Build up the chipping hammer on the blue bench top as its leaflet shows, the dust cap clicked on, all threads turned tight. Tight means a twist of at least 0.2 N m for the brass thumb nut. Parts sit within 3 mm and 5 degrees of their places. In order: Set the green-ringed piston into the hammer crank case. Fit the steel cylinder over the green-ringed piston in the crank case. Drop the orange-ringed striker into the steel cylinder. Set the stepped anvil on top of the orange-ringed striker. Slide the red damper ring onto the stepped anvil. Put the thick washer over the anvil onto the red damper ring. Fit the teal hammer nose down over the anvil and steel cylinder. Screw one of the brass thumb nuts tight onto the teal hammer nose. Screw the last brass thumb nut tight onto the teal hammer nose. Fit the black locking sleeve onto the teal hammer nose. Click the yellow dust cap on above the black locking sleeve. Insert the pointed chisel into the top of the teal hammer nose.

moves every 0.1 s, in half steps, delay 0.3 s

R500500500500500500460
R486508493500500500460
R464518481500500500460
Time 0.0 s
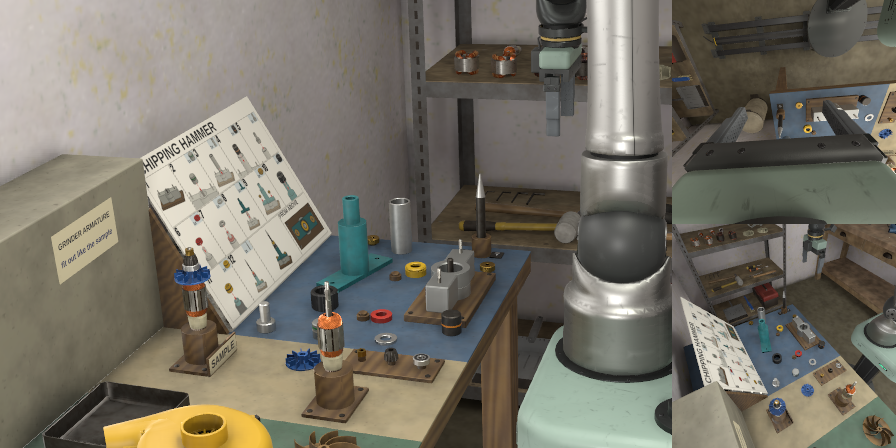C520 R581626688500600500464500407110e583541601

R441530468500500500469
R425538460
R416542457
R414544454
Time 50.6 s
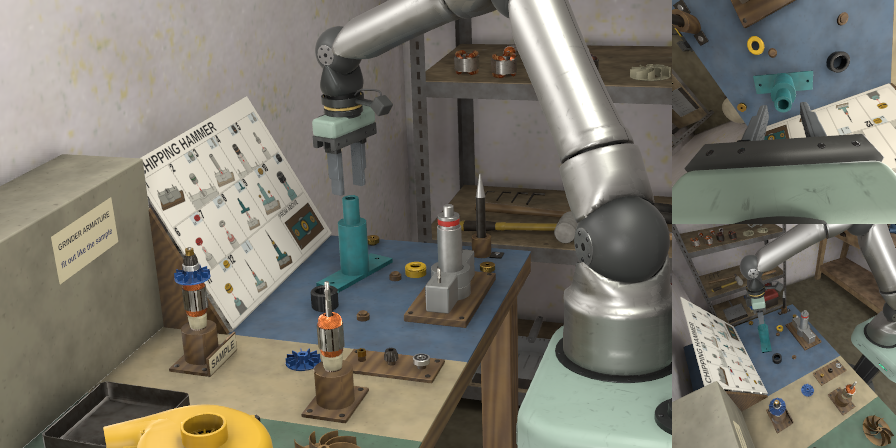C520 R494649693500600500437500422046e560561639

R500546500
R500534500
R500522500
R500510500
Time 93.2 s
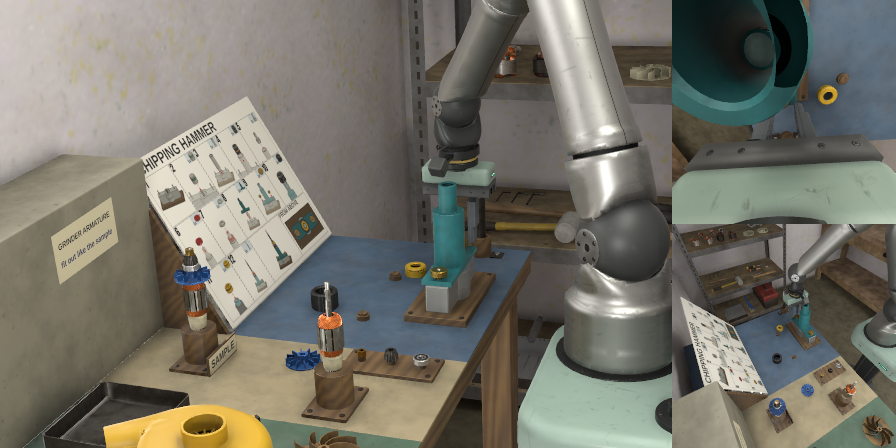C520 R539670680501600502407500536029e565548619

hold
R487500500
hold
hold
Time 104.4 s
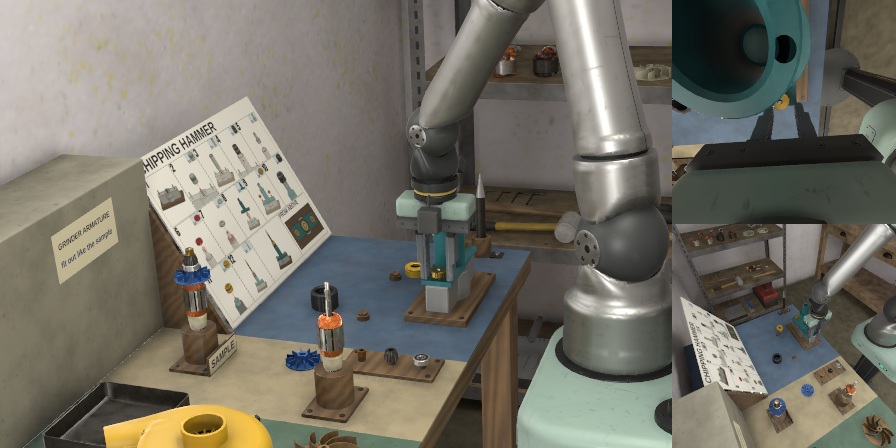C520 R527670644499600500594501465031e568542603

R493500491
R487500476
R490500480
hold
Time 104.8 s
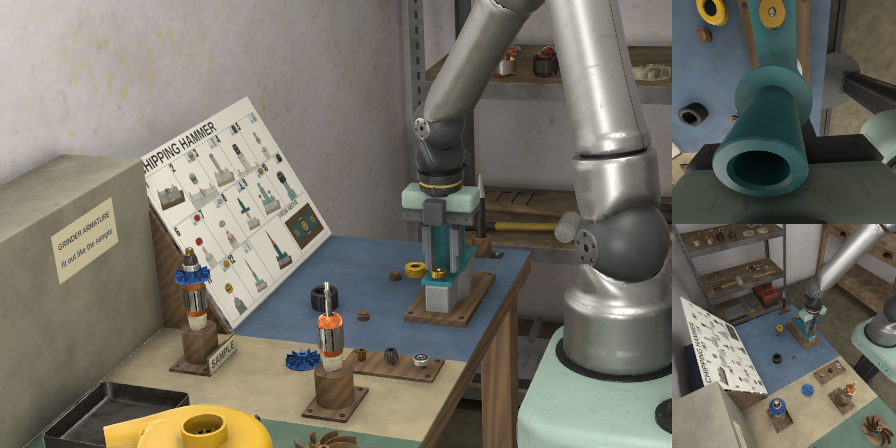C520 R528670649500600500593500463028e568543605

hold
hold
R493476502500510500532
R483456505500524500500
R457466512500540500500
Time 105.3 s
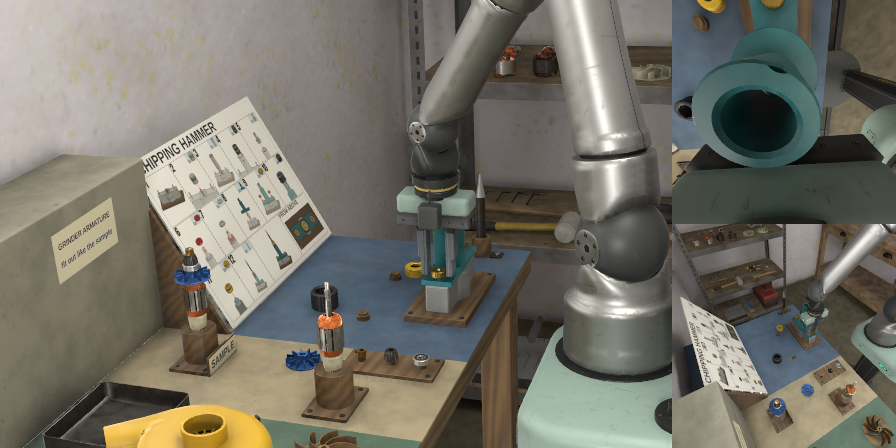C520 R527670647500600500593500464028e567542604

R432488524500552500500
R420504529498558499500
R421514525500560500500
R421520525500562500500
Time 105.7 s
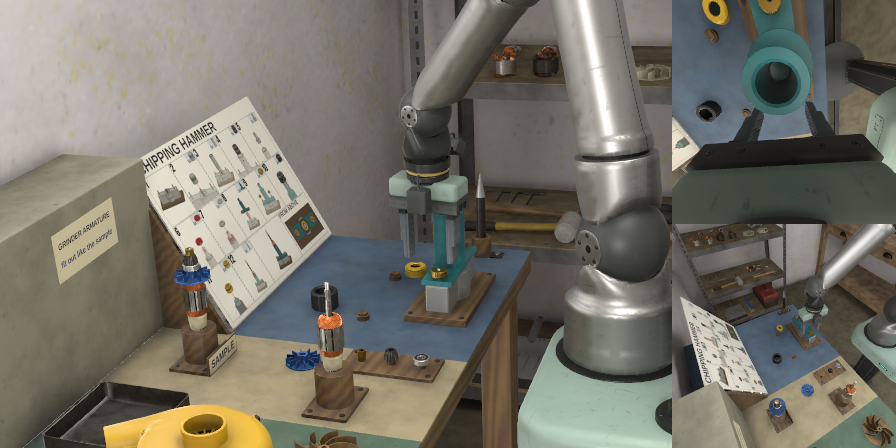C520 R522664648500600501585500448060e568542602

R420522527499562502500
R422524527502560501500
R425526524502560501500
R431530522500556500500
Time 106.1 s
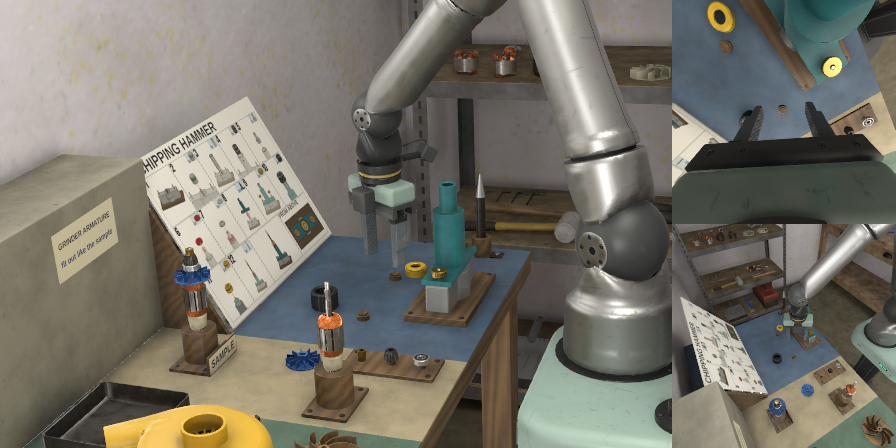C520 R502667655500600500548499412060e553549614

R439530521499550502500
R457526514501536503500
R478520507502524501500
R490512503500512500500
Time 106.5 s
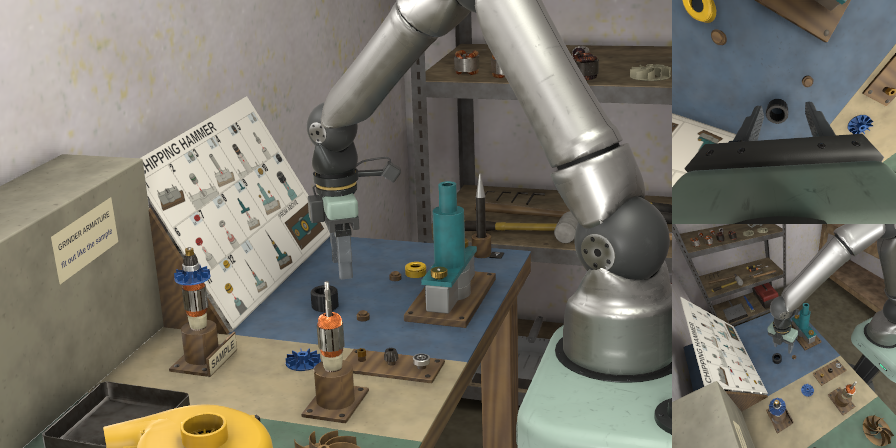C520 R487673660501600500506500400060e540557619

hold
hold
hold
R500522500
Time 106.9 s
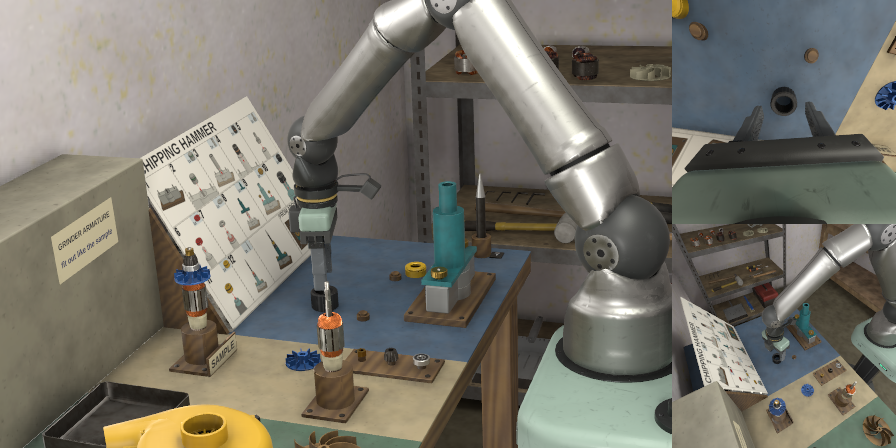C520 R482677662500600500490500401060e536559620

R500542500
R500542500
R500528500
R500514500
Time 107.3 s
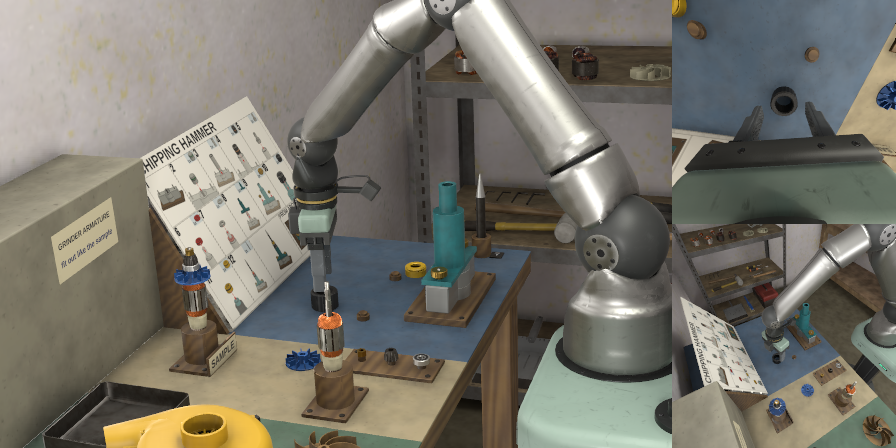C520 R482680662500600500490500400060e534561622

R500504500
hold
hold
R500500500500500500460
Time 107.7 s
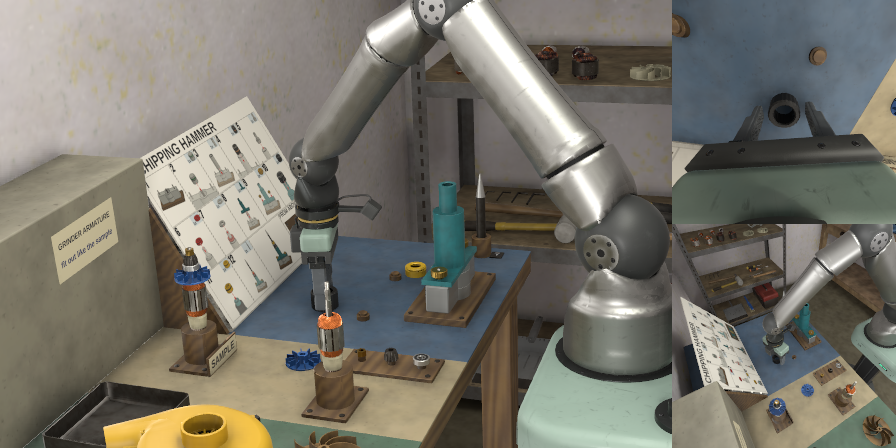C520 R482685662500600500490500400060e533563623

R500500500500500500460
R500500500500500500460
R500500500500500500490
R500500500500500500490
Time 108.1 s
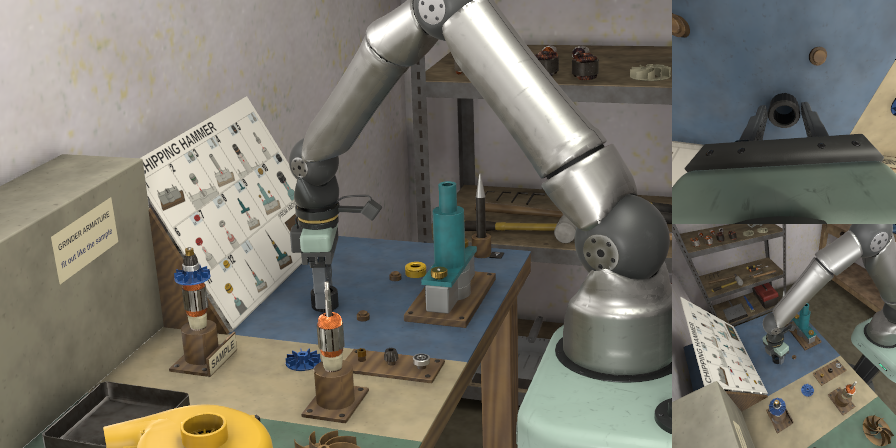C520 R482685662500600500490500400043e533563623

R500500500500500500490
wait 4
R503474499500502500500
R509446499500504500500
R523426500502506501500
R538418501500510500500
R547412500498510499500
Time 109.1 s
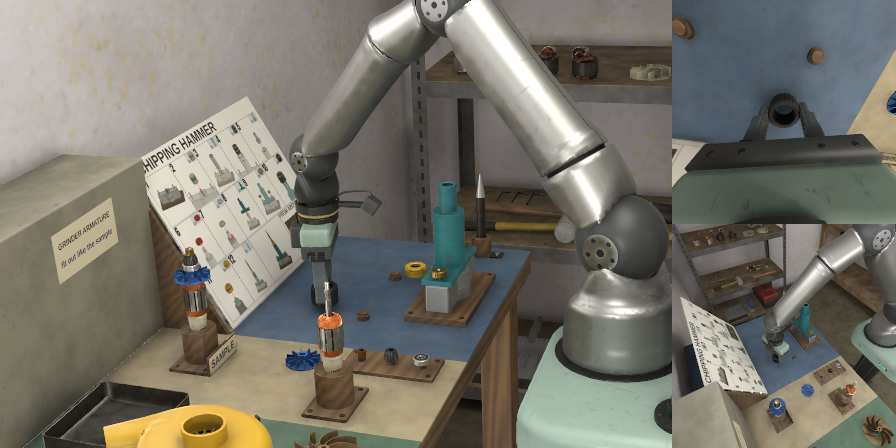C520 R482681662500600500489500401043e534562622

R553414500498510499500
R558418499500510500500
R562420499501510498500
R564424500501510498500
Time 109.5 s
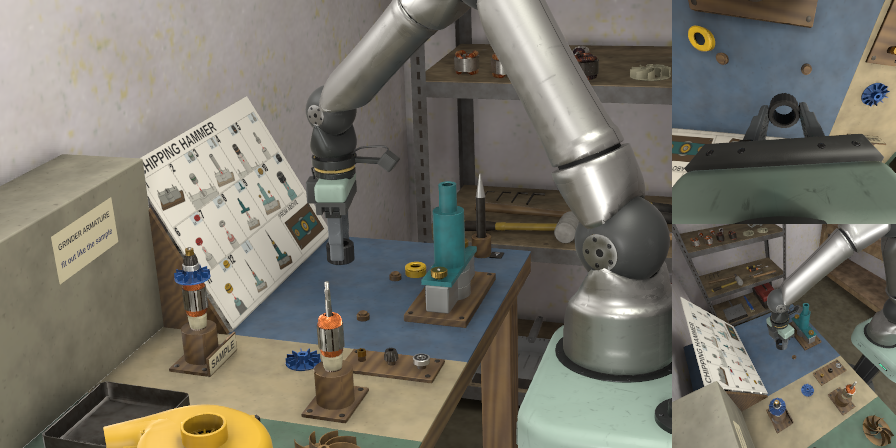C520 R492660662499600500481500402043e548550612

R566426500498508499500
R570430500498508499500
R575434499500510500500
R579442499500510500500
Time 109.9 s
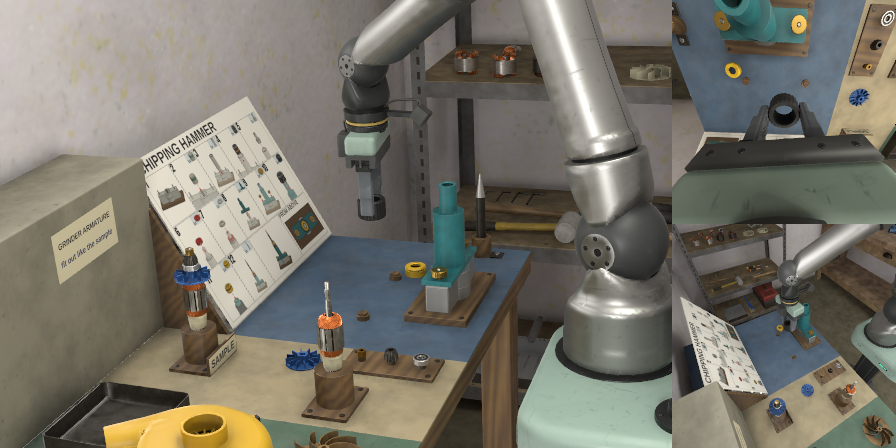C520 R505645661500600501475501403043e558544605

R581452499499510497500
R574476501499508497500
R559498500500506500500
R534514500500504500500
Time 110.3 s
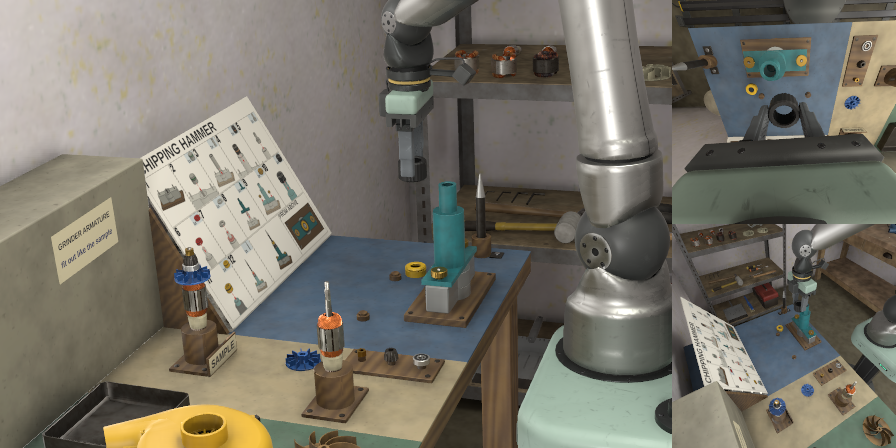C520 R524630661499600500467500406043e573540592

R513520500
R502516501501502498500
hold
R500500500
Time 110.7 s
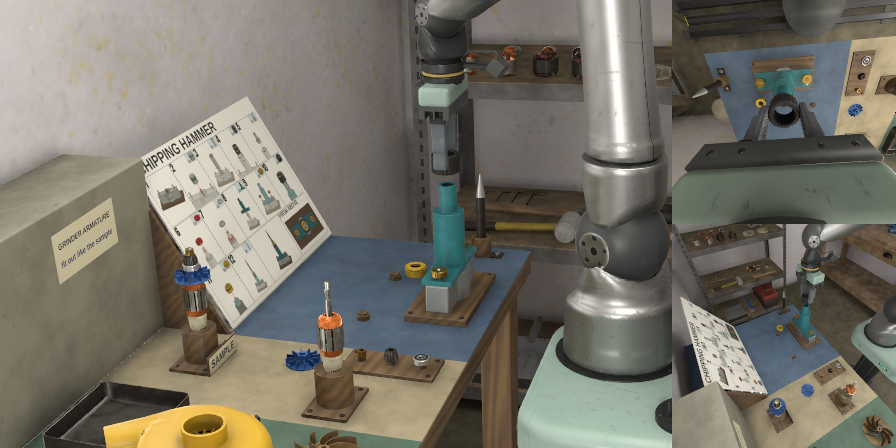C520 R532631661499600500464500407043e576539589

hold
R500502500
R500510500
R500520500
R500524500
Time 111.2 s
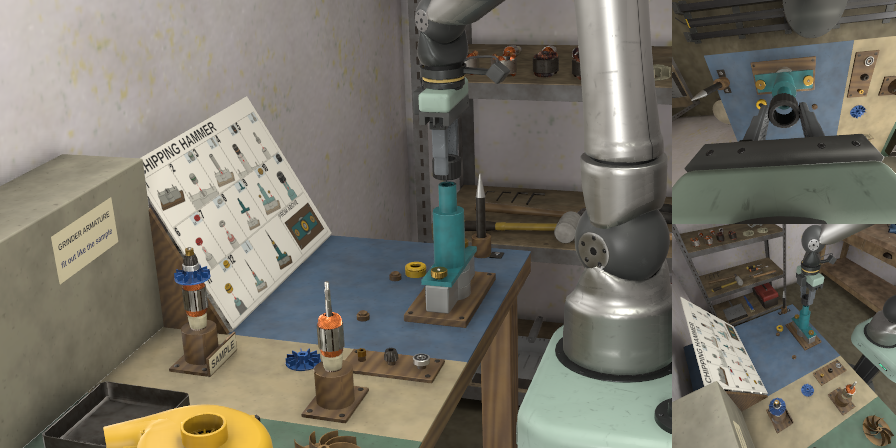C520 R533633661500600501464500407043e576539590

R500526500
R500534500
R500542500
R500540500
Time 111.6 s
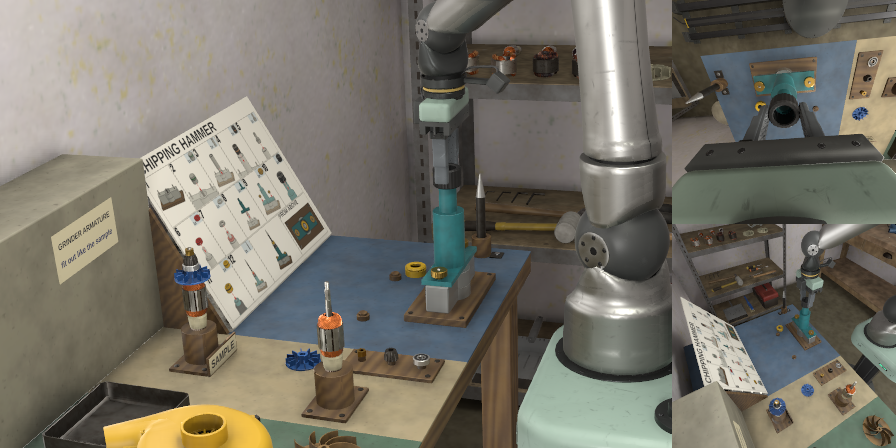C520 R533637661500600500464500407043e575539591

R500530500
R500516500
hold
hold
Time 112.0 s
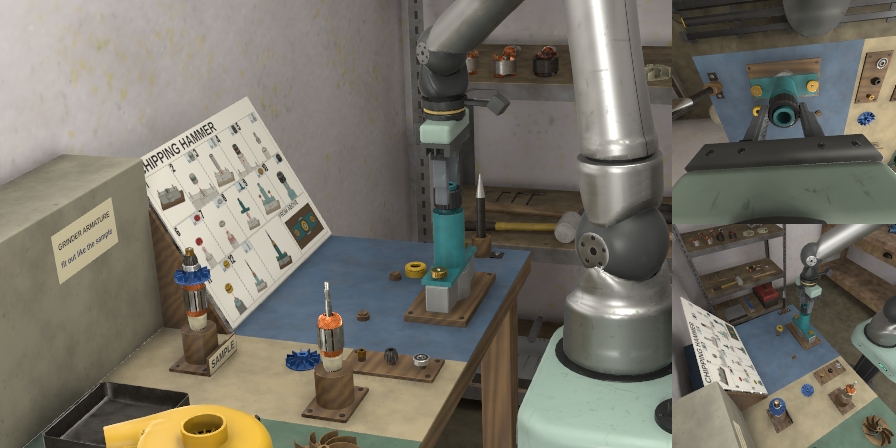C520 R533646661500600500464500407043e572540594

R500502500500500500513
hold
hold
hold
hold
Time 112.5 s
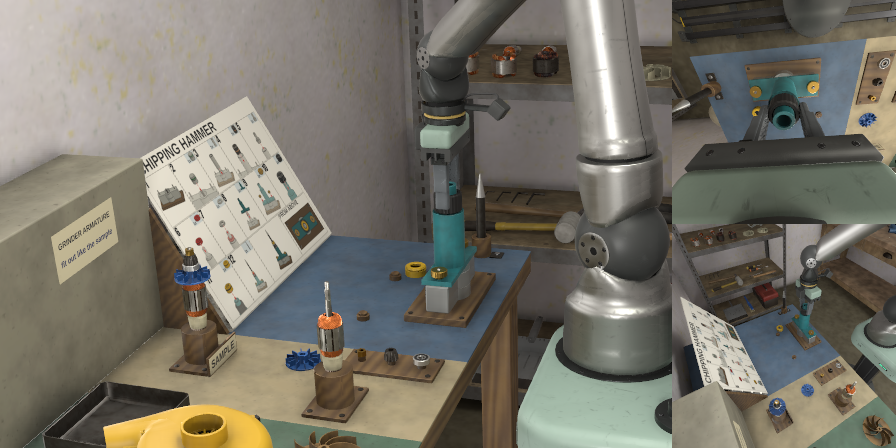C520 R533647661500600500464500407056e572540595

hold
R500472500
R499444504
R490432522
R480440544500498500500
R473482565
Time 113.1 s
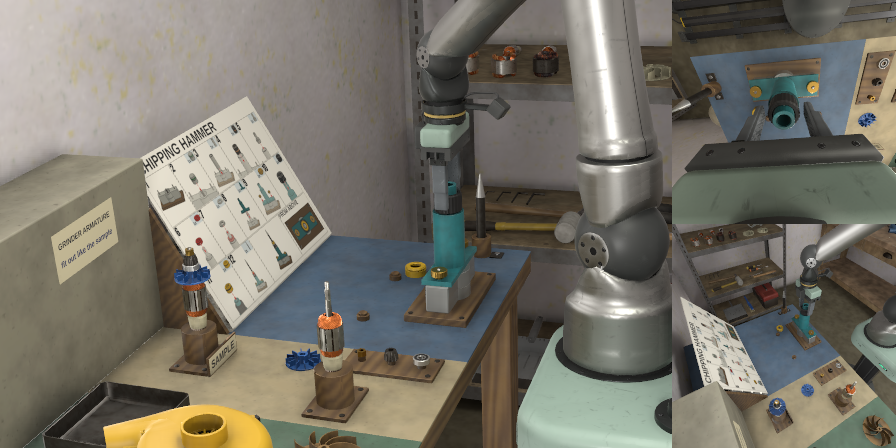C520 R532643661500600500464500407056e574540593

R470530572498498499500
R473568565
R479586548
R483594536502498501500
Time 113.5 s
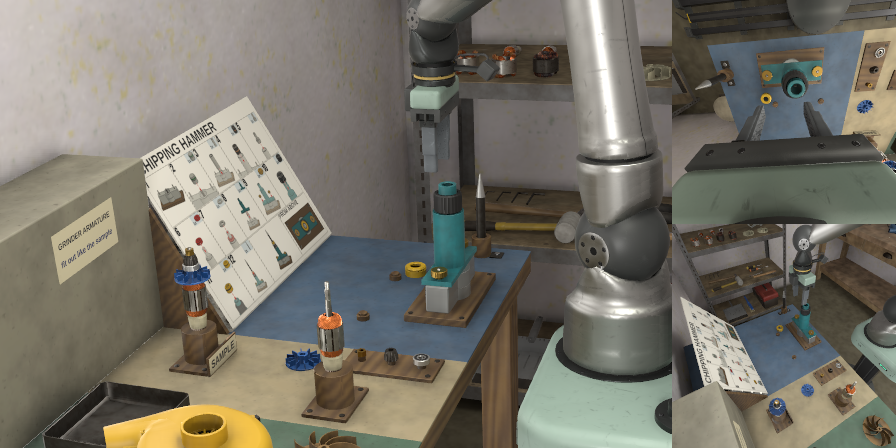C520 R528635672500600500465500406056e567542602

R483598534
R487598531502498501500
R490596528
R489586524e478536556
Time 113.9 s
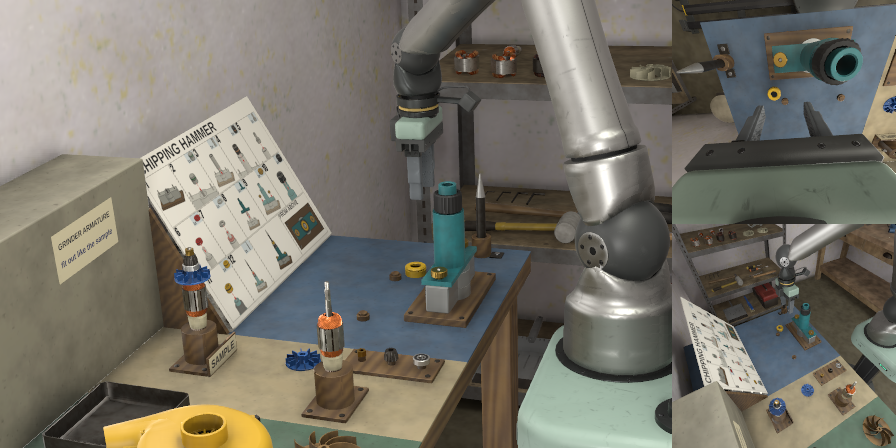C520 R523654682501600499466500406056e557548616

R491572518501498503500e483532547
R496552511e487524531
R498532506
R499514502
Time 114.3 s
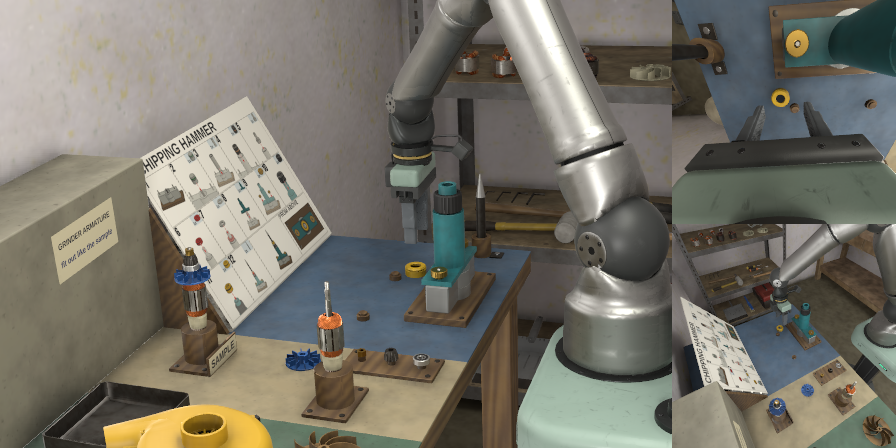C520 R521674688500600500467500406056e551557629

hold
R500500500
hold
R500504500500500500496
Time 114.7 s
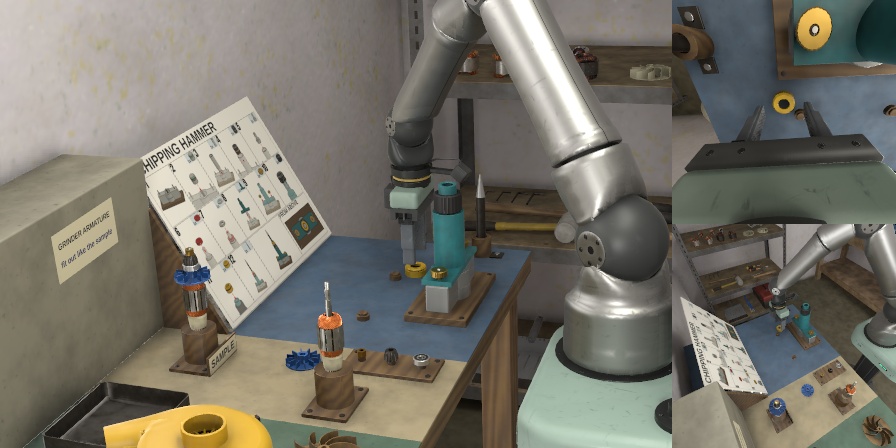C520 R520680690499600500467500405056e550559631

R500520500
R500534500
R500534500
R500524500
R500512500
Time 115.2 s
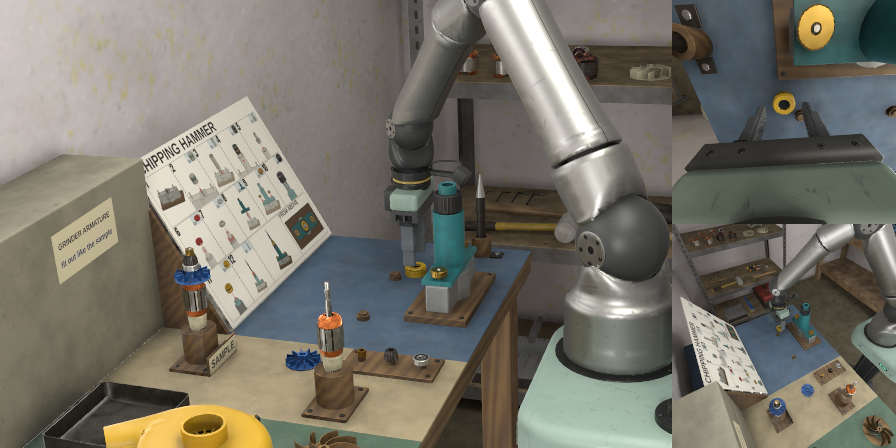C520 R520683690499600500467500405052e549561633

hold
hold
R500500500501500498460
R500500500501500498460
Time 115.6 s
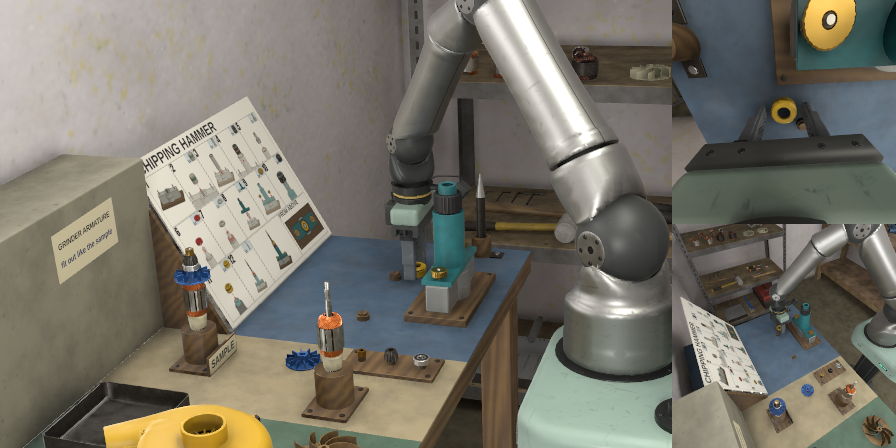C520 R520688690499600500467500405052e548562635

R500500500500500500460
R502500501500500500490
R500500500500500500490
R499500497500500500490
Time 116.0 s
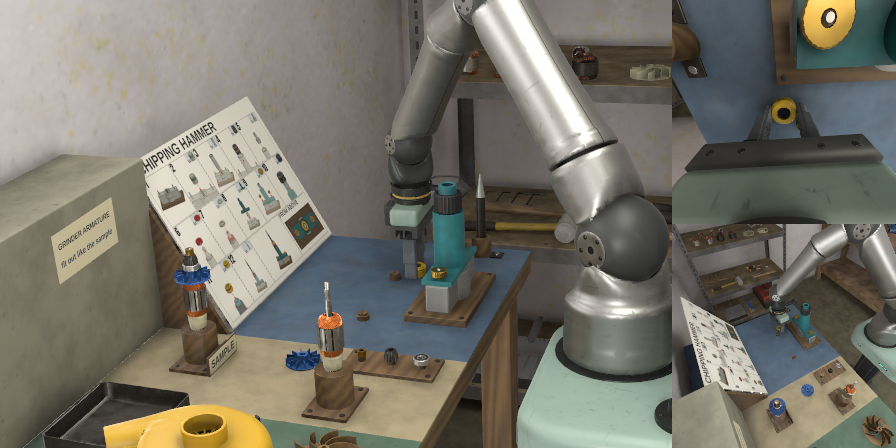C520 R520688690500600500467500406035e548562635

R500500500
hold
hold
hold
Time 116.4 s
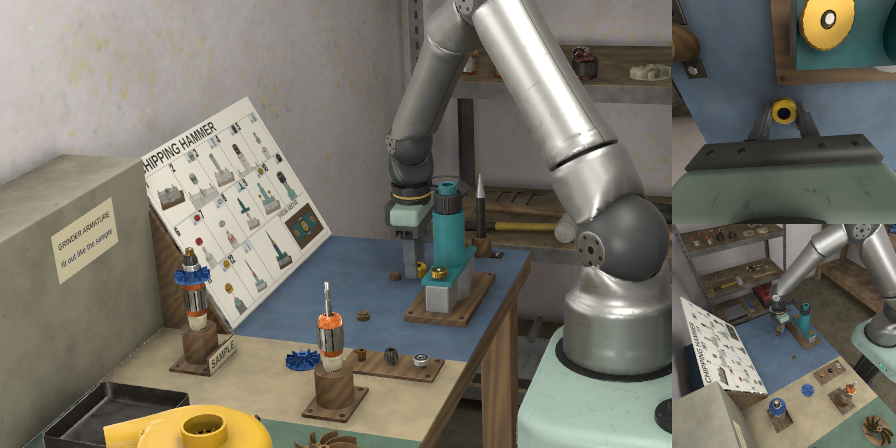C520 R520687690500600500467500406035e548562635

hold
R501474498
R502446494
R505422487
R507410481498502499500
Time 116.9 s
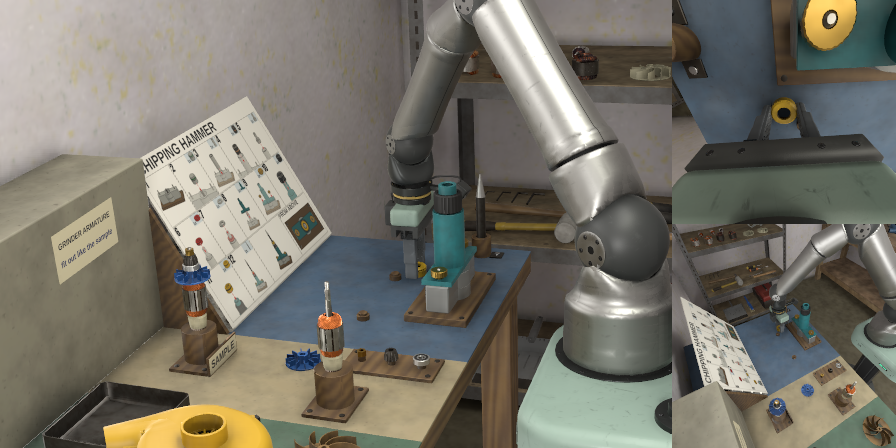C520 R520685690500600500467500406035e548561634

R511404476
R511404474
R512404472500502500500
R513406469
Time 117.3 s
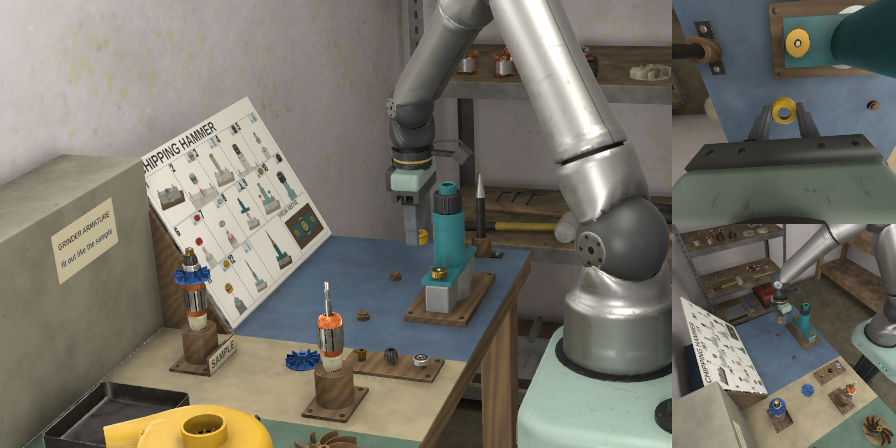C520 R522666686500600500466500406035e555552622

R515408465498502499500
R516412461498502499500
R523422449
R529438438500502500500
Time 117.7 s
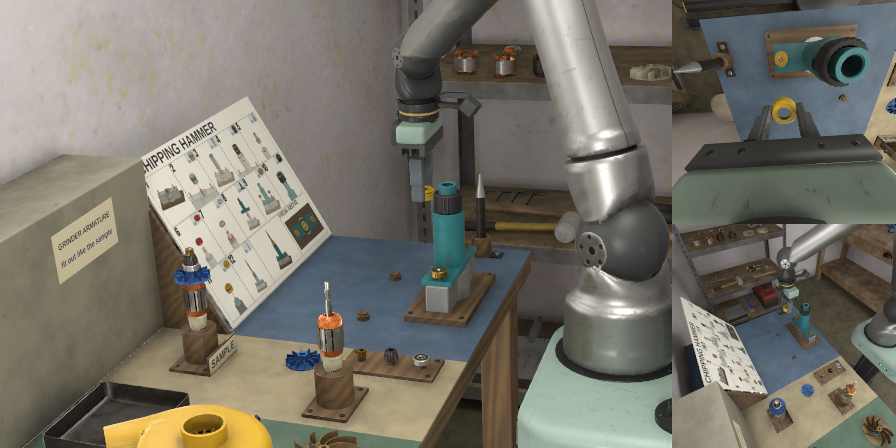C520 R525645679500600500465500406035e563544608

R527470437
R523502442
R515520465
R507522486
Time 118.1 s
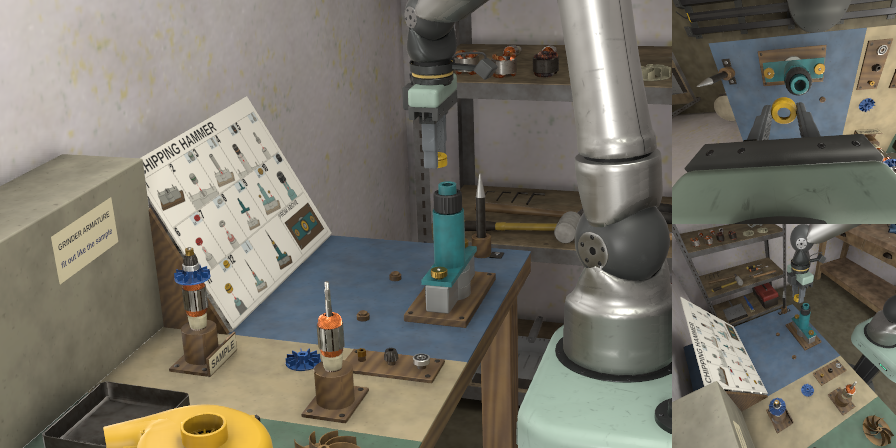C520 R530632666500600501464501407035e573540594

R501514496
hold
R500500500
hold
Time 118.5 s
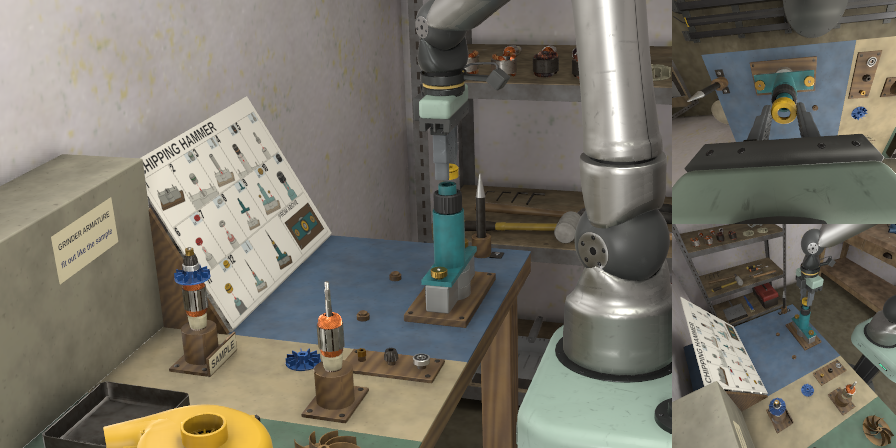C520 R533636661500600500464500407035e575539591

hold
hold
R500508500
R499516502
R497518501
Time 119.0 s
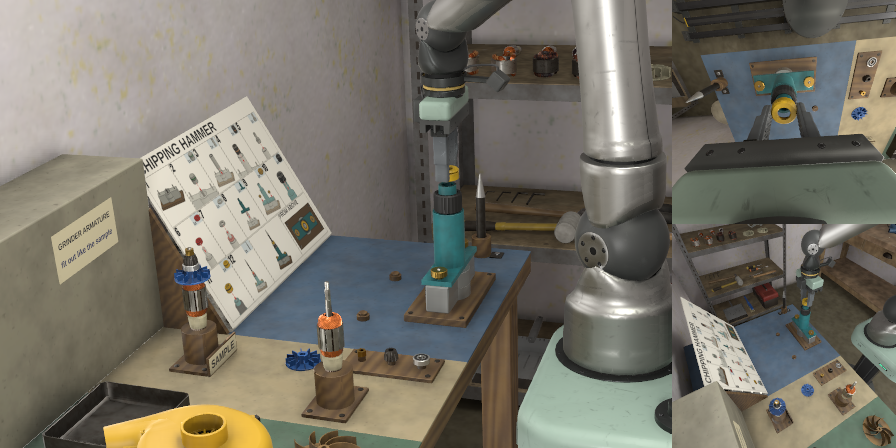C520 R533636661500600500464500407035e575539591

R498516499
R501514498
R500520500
R500516500
